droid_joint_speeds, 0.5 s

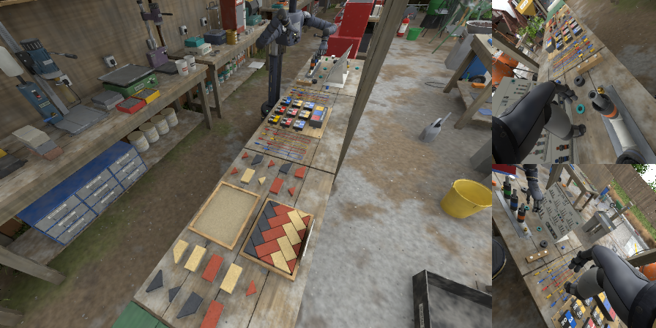R joints 14 80 33 97 109 -107 -29, 371 -480 424, 0 1 -100, 71 71 0, 27, tips 15 26 124, 23 68 126, 7 68 125, -10 40 66, -21 39 59. L joints 66 39 -76 123 65 -61 15, 413 11 173, -1 -2 -100, -39 92 -2, 54, tips 15 -12 125, 24 -81 126, 6 -82 125, -10 -40 66, -21 -39 59. Torso joints 732. Base. Camera 1362 -2132 959, -49 49 -72, 75 66 -5

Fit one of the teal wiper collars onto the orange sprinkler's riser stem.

[0.00, 0.00, 0.00, 0.00, 0.00, 0.00, 0.00, 0.71, 0.000, 0.000, 0.000, 0.000, 0.000, 0.000, 0.000, 0.000, 0.000, 0.000, 0.000, 0.000, 0.000, 0.000, 0.000, -0.12, -0.31, -0.14, -0.77, 0.35, 0.27, -1.01, 0.43, 0.000, 0.000, 0.000, 0.000, 0.000, 0.000, 0.000, 0.000, 0.000, 0.000, 0.000, 0.000, 0.000, 0.000, 0.000, 0.000, 0.000, 0.000, 0.000]
